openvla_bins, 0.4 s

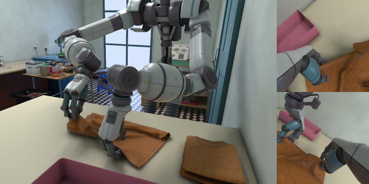R -256 92 747, -9 99 12, -28 9 -96, 0, tips 22 50 151, 30 70 154, 6 70 153. L -72 187 669, 19 70 69, 41 -70 59, 34, tips 21 -31 153, 30 -85 155, 5 -85 155. Base. Camera 1245, 3 -95 -31

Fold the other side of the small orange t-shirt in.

128 128 128 128 128 128 0 128 128 128 128 128 128 128 128 128 151 134 112 129 127 127 73 128 128 128 128 128 128 128 128 128 128 128 128
